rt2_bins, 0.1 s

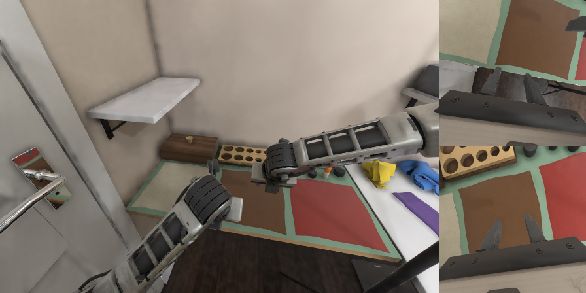R 508 -152 104, 49 -10 -87, -20 -98 0, 46. L 409 -2 104, 49 -10 -87, -20 -98 0, 46. Base. Head 0 34. Camera 129 0 509, 83 0 -56, 0 -100 0

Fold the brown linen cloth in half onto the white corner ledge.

0 130 129 128 128 128 128 148 129 126 128 128 128 128 148 128 128 128 128 128
